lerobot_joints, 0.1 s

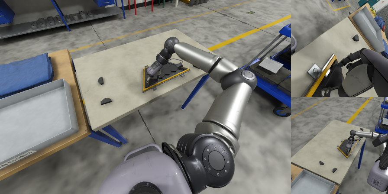R joints 103 66 80 94 -49 -79 -74, 453 -199 46, 0 1 -100, -15 99 1, 35, tips 12 6 105, 12 69 105, 5 38 53, -8 36 47. Torso joints 675. Base. Head -21 58. Camera 115 -27 474, 50 -19 -85, -36 -93 0
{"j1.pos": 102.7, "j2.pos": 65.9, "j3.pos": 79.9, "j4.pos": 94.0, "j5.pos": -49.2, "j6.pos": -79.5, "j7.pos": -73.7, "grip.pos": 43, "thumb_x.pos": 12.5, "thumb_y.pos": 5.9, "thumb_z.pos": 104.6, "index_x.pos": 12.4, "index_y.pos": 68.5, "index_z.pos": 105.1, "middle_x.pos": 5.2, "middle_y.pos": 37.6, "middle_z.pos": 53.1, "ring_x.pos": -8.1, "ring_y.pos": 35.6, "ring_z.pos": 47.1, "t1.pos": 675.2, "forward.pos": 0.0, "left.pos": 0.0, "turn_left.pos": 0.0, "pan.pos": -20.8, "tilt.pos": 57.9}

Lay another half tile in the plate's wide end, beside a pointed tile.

{"j1.pos": 102.2, "j2.pos": 65.9, "j3.pos": 79.6, "j4.pos": 94.0, "j5.pos": -49.3, "j6.pos": -78.9, "j7.pos": -74.1, "grip.pos": 24, "thumb_x.pos": 13.6, "thumb_y.pos": 18.4, "thumb_z.pos": 103.9, "index_x.pos": 13.5, "index_y.pos": 56.4, "index_z.pos": 103.6, "middle_x.pos": 5.2, "middle_y.pos": 37.7, "middle_z.pos": 53.1, "ring_x.pos": -8.1, "ring_y.pos": 35.6, "ring_z.pos": 47.0, "t1.pos": 675.2, "forward.pos": -0.1, "left.pos": 0.1, "turn_left.pos": 0.0, "pan.pos": -20.7, "tilt.pos": 57.8}
